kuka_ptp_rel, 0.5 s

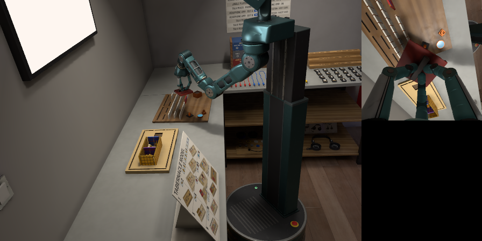R joints 67 44 94 -13 -100 -166, 265 -500 224, 1 -1 -100, -4 100 -1, 13, tips 0 -19 153, 11 6 151, -10 6 151. Torso joints 665. Base. Camera 957 1171 992, -31 -82 -48, -90 41 -11

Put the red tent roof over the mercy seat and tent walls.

PTP_REL {A1 -13.03, A2 -5.21, A3 8.29, A4 0.19, A5 -2.29, A6 -0.90}
GRIP(0.0)
